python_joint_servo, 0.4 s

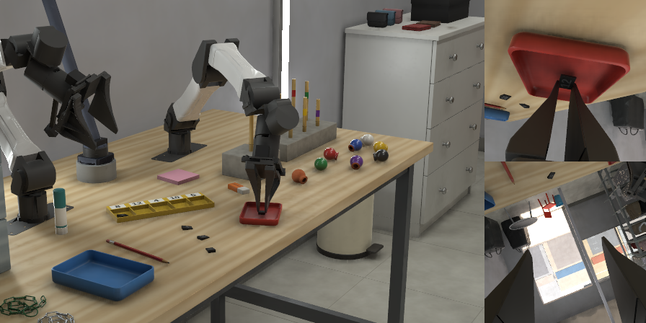R joints -19 -56 130 51 66 -2, 255 -294 210, 84 15 -53, -4 98 21, 75. L joints 35 51 58 43 69 -33, 498 -50 23, 16 -56 -82, 96 28 0, 14. Camera 1250 -1555 635, -45 84 -29, 88 47 0
right.servo_j([-0.325, -0.977, 2.268, 0.893, 1.151, -0.033])
right.gripper.move(0.075)
left.servo_j([0.603, 0.884, 1.005, 0.751, 1.196, -0.583])
left.gripper.move(0.014)

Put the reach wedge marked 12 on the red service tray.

left.servo_j([0.608, 0.883, 1.029, 0.721, 1.191, -0.582])
left.gripper.move(0.011)
